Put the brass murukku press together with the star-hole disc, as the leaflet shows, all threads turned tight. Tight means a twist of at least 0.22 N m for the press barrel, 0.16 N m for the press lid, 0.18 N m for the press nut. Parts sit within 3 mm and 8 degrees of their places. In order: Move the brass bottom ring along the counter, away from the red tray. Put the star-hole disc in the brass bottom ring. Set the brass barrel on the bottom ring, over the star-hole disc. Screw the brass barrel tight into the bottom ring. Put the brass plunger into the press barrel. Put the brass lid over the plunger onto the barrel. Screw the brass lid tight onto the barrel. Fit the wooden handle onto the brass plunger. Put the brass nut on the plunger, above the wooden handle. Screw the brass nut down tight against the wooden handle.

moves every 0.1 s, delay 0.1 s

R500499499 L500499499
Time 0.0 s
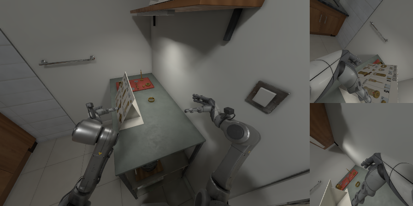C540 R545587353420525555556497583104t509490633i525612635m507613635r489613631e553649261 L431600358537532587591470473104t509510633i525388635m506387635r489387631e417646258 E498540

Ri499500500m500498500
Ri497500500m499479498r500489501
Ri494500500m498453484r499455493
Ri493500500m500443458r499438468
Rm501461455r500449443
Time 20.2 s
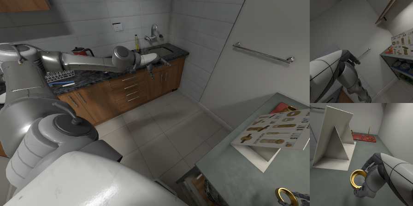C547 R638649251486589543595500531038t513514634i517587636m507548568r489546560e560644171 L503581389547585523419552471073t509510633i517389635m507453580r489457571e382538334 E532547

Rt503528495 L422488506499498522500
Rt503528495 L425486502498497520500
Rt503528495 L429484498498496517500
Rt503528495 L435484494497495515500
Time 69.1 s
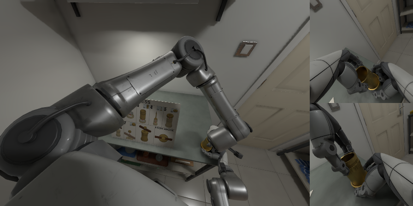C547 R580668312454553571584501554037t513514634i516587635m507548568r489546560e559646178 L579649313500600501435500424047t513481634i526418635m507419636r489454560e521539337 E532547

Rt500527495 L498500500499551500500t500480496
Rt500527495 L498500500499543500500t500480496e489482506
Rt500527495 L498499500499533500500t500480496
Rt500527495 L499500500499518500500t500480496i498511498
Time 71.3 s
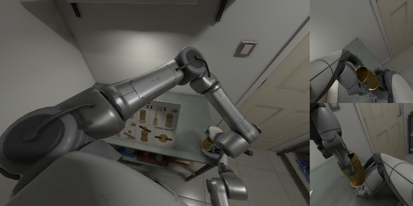C547 R579668312454553571584501554037t513514634i516587635m507548568r489546560e558646178 L579649313500600500488500401060t512488634i526411636m507411636r489456570e524547334 E532547

Rt499527495 L499500499500445500500
Rt499527495 L500500499500445501500
Rt499527495 L500500500500445501500
Rt499527495 L499500500501445500500
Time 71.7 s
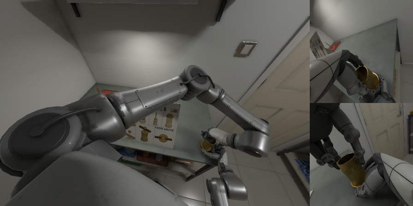C547 R579668312454553571584501554037t513514634i516587635m507548568r489546560e558646178 L579649313500600500564500423060t512488634i526411636m507411636r489457571e529560327 E532547

Rt499527495 L498499500501446499500
Rt499527495 L498499500500446499500
Rt499527495 L499500501500446500500e495516501
Rt498527495 L499500501500445500500e490508509
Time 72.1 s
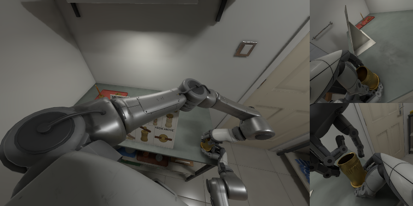C547 R579668312454553571584501554037t513514634i516587635m507548568r489546560e558646178 L579649313500600501600500493060t512488634i526411636m507411636r489457571e528570324 E532547

Rt498527495 L499500501500445499500
Rt498527495 L499499501500447499500
Rt498527495 L498499501500456499500
Rt498527495 L498499501500466499500
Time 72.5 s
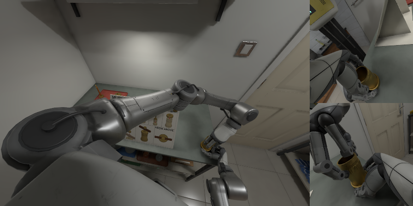C547 R579668312454553571584501554037t513514634i516587635m507548568r489546560e558646177 L579649313499600501568500573060t512488634i526411636m507411636r489457571e519576333 E532547

Rt498527495 L498499500500481499500
Rt498527495
Rt498527495
Rt498527495
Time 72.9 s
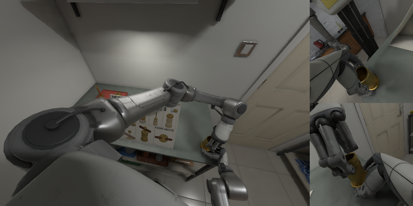C547 R579668312454553571584501554037t513514634i516587635m507548568r489546560e559646177 L579649313499600501549500587060t512488634i526411636m507411636r489457571e515577337 E532547

Rt498527495 Lt500498500i500502500m500503500
Rt498527495 L499500499t501495500i500505500m500506500
Rt498527495 L499500499500501499500i500505500
Rt498527495 L499499499500502500500t501496500i500505500m500506500
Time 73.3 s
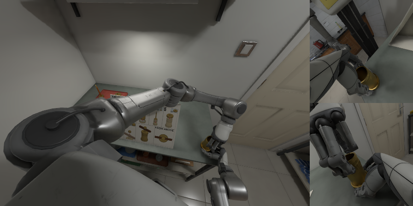C547 R579668312454553571584501554037t513514634i516587635m507548568r489546560e558646177 L579649313499600501550500587056t513486634i526413636m507414636r489457571e515577337 E532547

Rt498527495 L499499500500503500500t501496500i500506500m500501499
Rt498527495 L499499500500504500500t500501500i500501500
Rt498527495 L499499500500508500500t500493499i499503499m500505498r500500499
Rt498527495 L499499500500519500500t501485498i499507499m499509498r500500497
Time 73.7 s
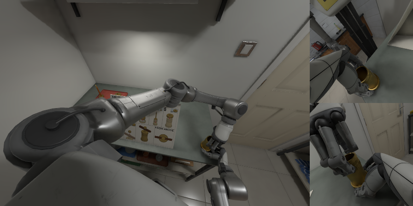C547 R579668312454553571584501554037t513514634i516587635m507548568r489546560e558646177 L579649313500600500554500584050t513483634i526417636m507416635r489457571e517577335 E532547

Rt498527495i504472494 L499499499500530500500t501480496i499511498m499512497r500500497
Rt498527495 L499499499500542500500t501481497m500511498r500500497
Rt497527495 L499499499500550500500t501480496i499511498m500512497r500500497
Rt497527495 L499499499501554500500t501481496r500500497
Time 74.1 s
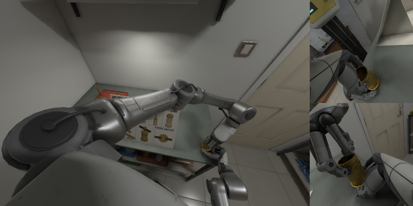C547 R579668312454553571584501554037t513514634i517587635m507548568r489546560e558646177 L579649313500600500583500556047t513481634i526418635m506418635r489457568e523574329 E532547

Rt497527495 L499499499501554500500t501480496r500500497
Rt498526495 L499499499501554500500t501481496r500499497
Rt498526495i502472494 L498500500500554501500t501480496r500499497
Rt498527495 L498500500500555501500t501480496r500499497e499486505
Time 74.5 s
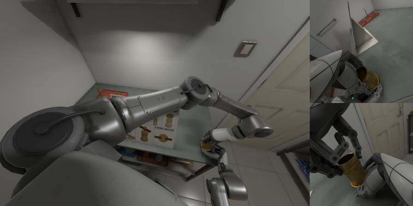C547 R579668312454553571584501554037t513514634i517587635m507548568r489546560e558646178 L579649313500600500596500472047t513481634i526418635m507418635r489456564e531563324 E532547

Rt498527495 L499499500500555500500t501480496r500499498
Rt498527495 L499499500500554499500t501480496
Rt498527495 L498499499501553500500t500480496r500498499e492479514
Rt498526495 L498499499501553500500t500480496m500511498
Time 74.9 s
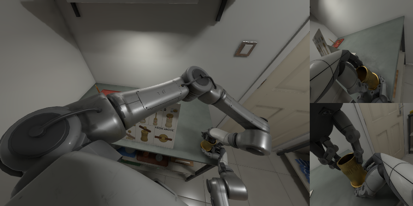C547 R579668312454553571584501554037t513514634i517587635m507548568r489546560e558646178 L579649313500600500555500416047t513481634i526418635m506418635r489455561e529557327 E532547

Rt498526495 L499499500500553500500t500480496
Rt498526495 L499499500499553500500t500480496
Rt498527495 L498499500499553500500t500479496
Rt498527495 L498499500500553500500t500479496
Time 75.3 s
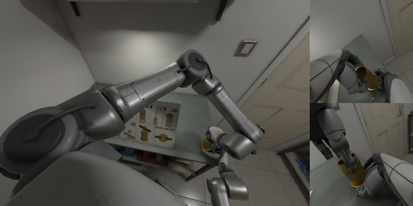C547 R579667312454553571584501554037t513514634i517587635m507548568r489546560e559646178 L579649313500600500479500402047t513481634i526419635m507418635r489453560e524546334 E532547

Rt498526495 L498499500500553500500t500479496
Rt498526495 L499500500499553500500t500479496
Rt498527495 L499499500499552500500t500479496
Rt498527495 L498499500499544500500t500479496e488480507
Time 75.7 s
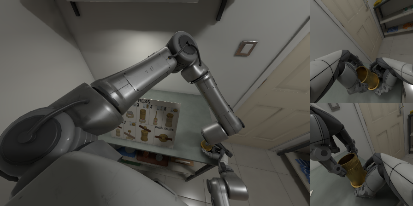C547 R579667312454553571584501554037t513514634i517587635m507548568r489546560e559646177 L579649313499600501411500454047t513481634i526419635m507418635r489453560e513534343 E532547

Rt498527495 L498499501499533500500t500479496
Rt498527495 L499499501499517500500t500480496
Rt498527495 L499500500499505500500t500480496
Rt498527495 Lt500479496
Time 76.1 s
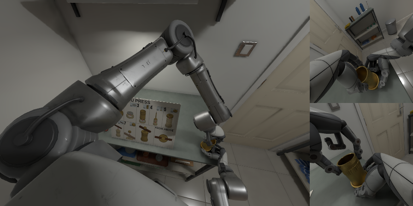C547 R579668312454553571584501554037t513514634i517587635m507548568r489546560e558646177 L578650313500600501400500493047t513481634i526418635m507418635r489453560e512530343 E532547

Rt498527495 Lt500479496
Rt498527495 Lt499485497i499507499m500507498
Rt498527495 L499499500500499500500t500496500i500502500m500502500
Rt498527495 L499499500500498500500t500501500i500499500m500499500
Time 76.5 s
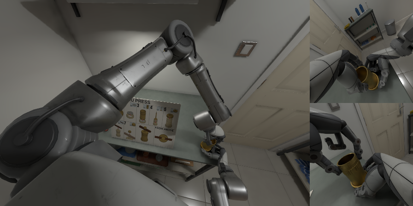C547 R579668312454553571584501554037t513514634i517587635m507548568r489546560e558646177 L579650313500600501400500493047t513481634i526418635m507418635r489453560e512530343 E532547

Rt498527495 L499500500500497500500
Rt498526495 L499500500500495500500i500499500m500499500
Rt498526495 L499499500500487500500t500501500i500499500
Rt498527495 L499499500500475500500t500503500i500497500m500497500e503512500
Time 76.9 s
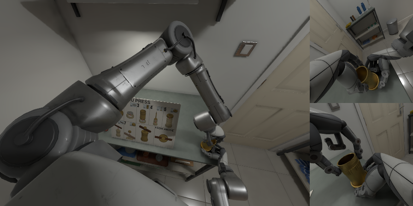C547 R579668312454553571584501554037t513514634i517587635m507548568r489546560e559646177 L579650313500600501401500489051t513483634i526417635m507416636r489453560e511531344 E532547

Rt499527495 L499500499500461500500t499505500i499495500m500495500r500502503
Rt499527495 L499500498500451500500t499503500r500503507
Rt499526495 L499499499501446500500r500503507e522525484
Rt499526495 L499499499501445500500r500501506
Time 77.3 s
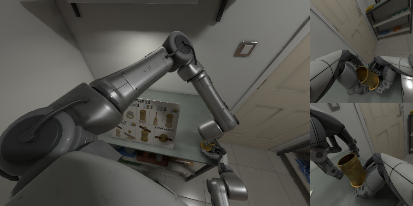C547 R580668312454553571584501554037t513514634i517587635m507548568r489546560e559646177 L579650313500600500420500441059t512487634i526412635m507412636r489456564e514539343 E532547

Rt499527495 L500499498501444500500r500500504
Rt499527495 L500500498501444500500
Rt499527495 L499500499501445500500
Rt499526495 L499500499501445500500r500500501
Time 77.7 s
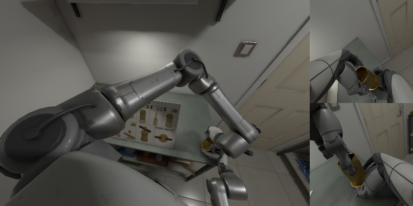C547 R579668312454553571584501554037t513514634i517587635m507548568r489546560e558646178 L579650313500600500488500401060t512488634i525411635m507411636r489457570e523550335 E532547

Rt499527495 L499500499500444500500
Rt499527495 L500500499500445500500
Rt499527495 L499500500500446500500
Rt499527495 L499499500500445500500
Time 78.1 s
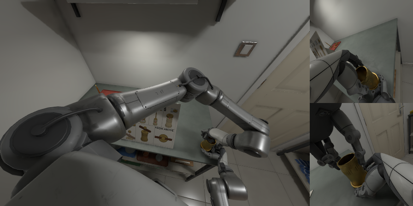C547 R579668312454553571584501554037t513514634i517587635m507548568r489546560e558646178 L579650313500600500571500430060t512488634i525411635m507411636r489457571e529565326 E532547

Rt499527495 L499499500500445500500
Rt499527495 L499500500500446500500e499517495
Rt499527495 L498500501500446499500e497509503
Rt499527495 L499500501501446499500e491506510
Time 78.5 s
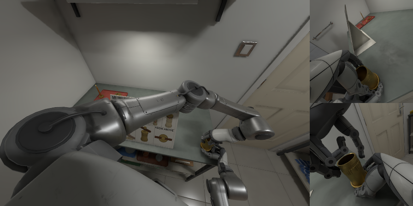C547 R579668312454553571584501554037t513514634i517587635m507548568r489546560e558646177 L579650313499600500600501494060t512488634i525411635m507411636r489457571e529571324 E532547

Rt499527495 L499499501500445499500
Rt499527495 L498499501500447499500
Rt499526495 L498499501500455499500e474510526
Rt499527495 L498500501500466499500
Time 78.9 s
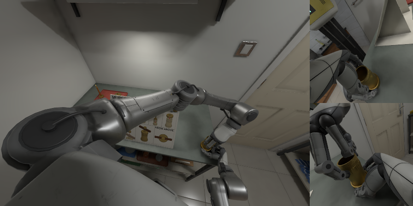C547 R579668312454553571584501554037t513514634i517587635m507548568r489546560e558646177 L579650313499600501574500567060t512488634i525411635m507411636r489457571e521575331 E532547

Rt500527495 L499499500499482499500
Rt500527495 L499499499499494499500
Rt500526495 L499499499
Rt500526495
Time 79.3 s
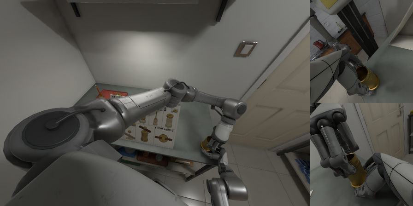C547 R579668312454553571584501554037t513514634i517587635m507548568r489546560e559646177 L579650313499600500549500587060t512488634i525411635m507411636r489457571e515577336 E532547

Rt500527495 Lt500498500i500502500m500503500
Rt500527495 L498499500500501500500t501495500i500505500m500505500
Rt500527495 L498499500500502500500m500505500
Rt500526495 Lt501496500i500505500m500506500
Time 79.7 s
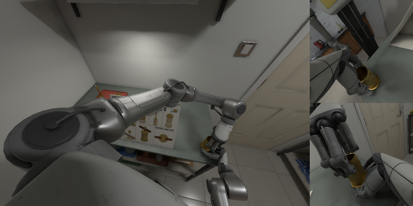C547 R579668312454553571584501554037t513514634i517587635m507548568r489546560e559646177 L579650313499600500550500587055t513486634i525414635m507414636r489457571e515577337 E532547

Rt500526495 L499500500500502499500t501496500i500505500m500502500
Rt500526496 L499499500500504500500t500501500i501500500m500500499
Rt500526496 L499499500501509500500t500493499i500503499m500505498r500500499
Rt500526495 L499500500501519500500t501485498i499507499m500509498r500500497
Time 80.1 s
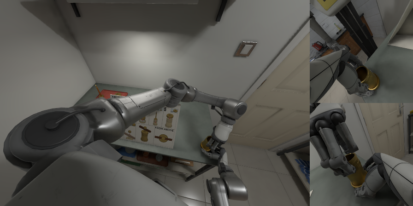C547 R579668312454553571584501554037t513514634i517587635m507548568r489546560e559646177 L579650313500600500553500585050t513483634i526416636m507416636r489457571e516577336 E532547

Rt500527495 L499500499500530500500t501480497i499511499m500511498
Rt500527495 L499499499500542500500t501481497r500500497
Rt500527496 L499499499500550500500t501480496i499511498m500511497r500500497
Rt500527495 L499500500501553500500t501481496r500500497
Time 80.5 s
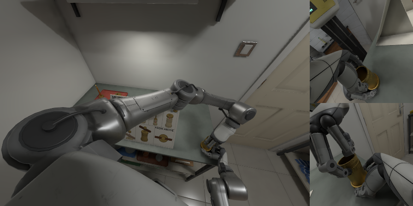C547 R579668312454553571584501554037t513514634i517587635m507548568r489546560e558646177 L579650313500600500583500556047t513481634i526417635m506418635r489457568e524574329 E532547

Rt500527495 L498499500501554500500t501481496r500500497
Rt500527495 L498499500501554500500t501481496r500499497
Rt500526495 L498500500500554501500t501480496r500499497e506481497
Rt500526495 L498499500500554501500t501480496i499510499r500499497e498490506
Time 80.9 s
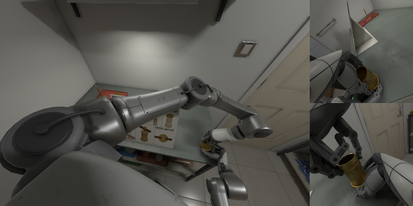C547 R579668312454553571584501554037t513514634i517587635m507548568r489546560e558646178 L579650313500600500598500481047t513481634i526418635m506418635r489456564e530565324 E532547

Rt500527495 L499499500500554500500t501480496r500499498
Rt500527496 L499499500500553499500t501480496
Rt500526496 L499499500501553500500t501480496r499498499
Rt500526495 L499499500501553500500t501480496m500510498e491475514
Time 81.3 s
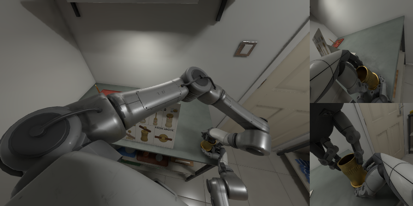C547 R579668312454553571584501554037t513514634i517587635m507548568r489546560e559646178 L579650313500600500555500417047t513481634i526418635m506419635r489455561e529557327 E532547

Rt500526495 L499499500500553500500t501480496
Rt500526495 L499500500499553500500t501480496
Rt500526495 L499500500500553500500t501479496
Rt500526495 L499499500500554500500t501479496
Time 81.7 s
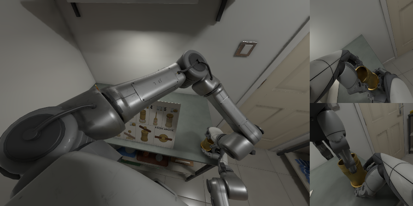C547 R579668312454553571584501554037t513514634i517587635m507548568r489546560e559646178 L579650313500600500480500402047t513481634i526418635m506419635r488453560e524546334 E532547

Rt500526496 L499499500500554500500t501479496
Rt500526496 L498500500499553500500t501479496
Rt500526495 L498500500499551500500t501479496
Rt500527495 L499500500499544500500t501479496
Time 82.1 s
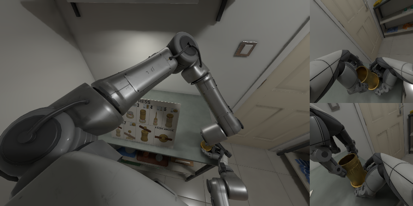C547 R580668312454553571584501554037t513514634i517587635m507548568r489546560e559646177 L579650313500600501416500446047t513481634i526418635m506419635r488453560e516536341 E532547

Rt500527495 L499500500499533500500t501480496
Rt500527496 L499499500499517500500t501480496
Rt500527496 Lt501480496
Rt501527495 Lt501480496
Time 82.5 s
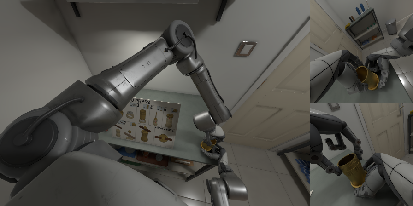C547 R579668312454553571584501554037t513514634i517587635m507548568r489546560e559646177 L579650313500600501400500493047t513481634i526418635m506419635r488453560e512530343 E532547

Rt501527495 Lt500480496
Rt501527495 Lt500486498i499507499m500507498
Rt501526495 L499500500t500496500i500502500m500502500
Rt501526495 L499500500500499500500t500501500i500499500m500499500
Rt501526495 L498500500500498500500
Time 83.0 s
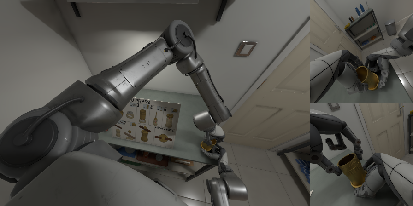C547 R579668312453553571584501554037t513514634i517587635m507548568r489546560e559646177 L579650313500600500400500492048t513482634i527418636m506418635r488453560e512530343 E532547

Rt501526496 L498500500500495500500i500499500m500499500e503501498
Rt501526496 L499500500500486500500t500501500i500499500m500499500
Rt501526496 L499499499500475500500t500503500i500497500m500497500
Rt501526495 L499499499500461500500t499506500i499495500m500495500r500502504
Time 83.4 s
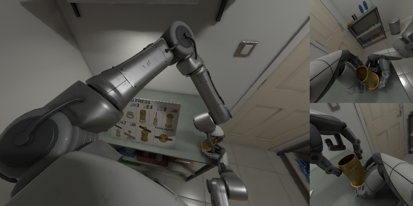C547 R579668312454553571584501554037t513514634i517587635m507548568r489546560e559646177 L579650313500600500402500482051t513483634i527416636m506416636r488453560e512532343 E532547

Rt501527495 L499499499501450500500t499504500r500501505e517522489
Rt501527496 L499500499501445500500t500501500r501501506
Rt501526496 L500500498501444500500r501501506
Rt501526496 L499500498500444500500
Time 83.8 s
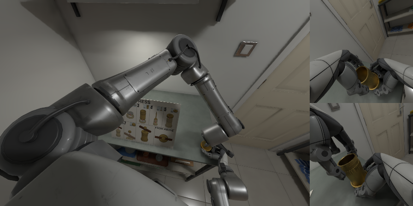C547 R580668312454553571584501554037t513514634i517587635m507548568r489546560e559646177 L579650313500600500433500425060t512488634i526411636m506412636r489455565e518540340 E532547

Rt501527495i502472494 L499499499500444500500r500501504
Rt501527495 L499499499501444501500m501500500r500501502
Rt501527495 L499500499501444501500
Rt501527496 L500500499500445500500
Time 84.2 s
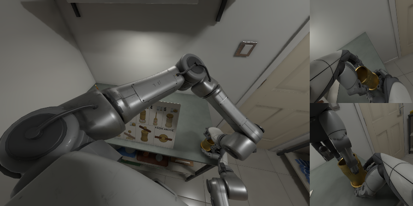C547 R579668312454553571584501554037t513514634i516587635m507548568r489546560e559646177 L579650313500600500509500400060t512487634i526411636m506412636r489456571e526552332 E532547

Rt501527496 L500499500500445500500
Rt501527495 L499499500500445500500
Rt501527495 L499500500500445500500
Rt501527495 L499500500500445500500
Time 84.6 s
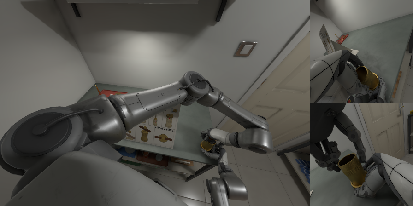C547 R579668312454553571584501554037t513514634i516587635m507548568r489546560e558646178 L579650313500600500579500439060t512487634i526411636m507412636r489457571e529564326 E532547

Rt501527495 L498500500501445500500e497518496
Rt501527495 L498500500501445499500e496511503
Rt501527495 L499500501500447499500
Rt501527495 L499499501500455499500
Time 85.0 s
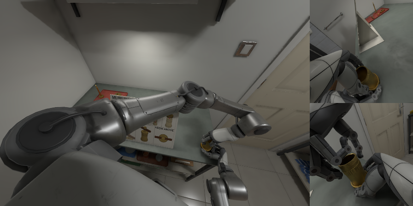C547 R579668312454553571584501554037t513514634i516587635m507548568r489546560e558646177 L579650313499600501599500516060t512487634i526411636m507412636r489457571e528572324 E532547

Rt501527495 L498499501500466499500
Rt501527495 L499499500500482499500
Rt501527495
Rt501527495
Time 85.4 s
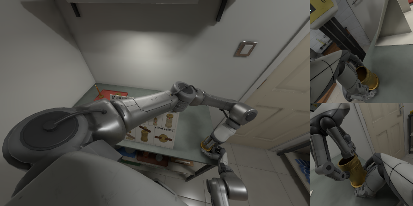C547 R579668312454553571584501554037t513514634i516587635m507548568r489546560e559646177 L579650313499600501578500562060t512487634i526411636m507412636r489457571e523576329 E532547

Rt501526495
Rt501527495 L498499500500500500500t500498500i500502500m500502500
Rt501527495 Lt501495500i500505500m500505500
Rt501527495 L499500500500501500500m500505500
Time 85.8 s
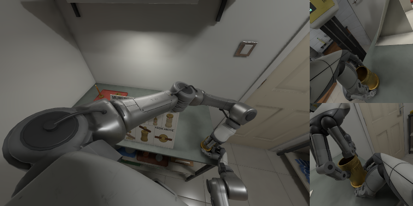C547 R579668312454553571584501554037t513514634i516587635m507548568r489546560e558646177 L579650313499600501578500562057t513486634i526412636m507413636r489457571e522576329 E532547

Rt501526495 L499500500500502500500t501496500i500505500m500505500
Rt501526495 L499499500500503500500t501496500i500506500m500501500
Rt501526495 L499499500500504499500t500501500i500501500
Rt501526496 L499499500500508499500t501485498i499508499m499508498r500500499
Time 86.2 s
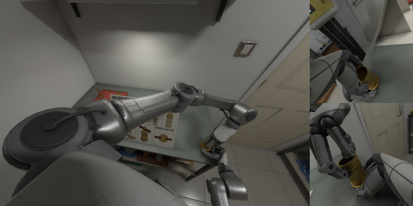C547 R579668312454553571584501554037t513514634i516587635m507548568r489546560e558646177 L579650313499600500580500560050t513482634i526416636m507416636r489457571e523576329 E532547

Rt501526496 L499499500500519500500t502470493i498516497m499516495r500500497
Rt501527496 L499499499500530500500t504460487i498522495m499521493r500500497
Rt501527495 L499499499500542500500t503462488r500500497
Rt501527495 L498499499501550500500t504460487i498523494m500522493r500500497
